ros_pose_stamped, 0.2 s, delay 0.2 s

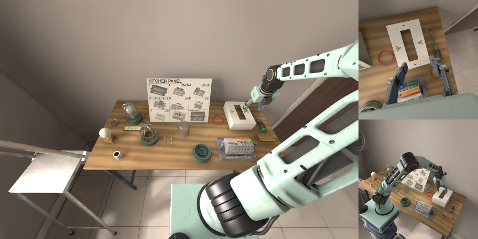R 499 -302 182, 27 -19 -95, -2 -98 19, 72. Base. Head 0 50. Camera -3 135 687, 64 0 -77, 0 -100 0
pose: {position: {x: 0.4995, y: -0.3018, z: 0.1825}, orientation: {x: 0.986, y: 0.002, z: 0.135, w: 0.094}}
gripper: {position: 0.0715}
base: {forward: 0.0000, left: 0.0000, turn_left: 0.000}
head: {pan: -0.001, tilt: 0.878}

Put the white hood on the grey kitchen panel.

pose: {position: {x: 0.5710, y: -0.3373, z: 0.1643}, orientation: {x: 0.999, y: 0.002, z: 0.038, w: 0.033}}
gripper: {position: 0.0671}
base: {forward: 0.0001, left: 0.0002, turn_left: 0.000}
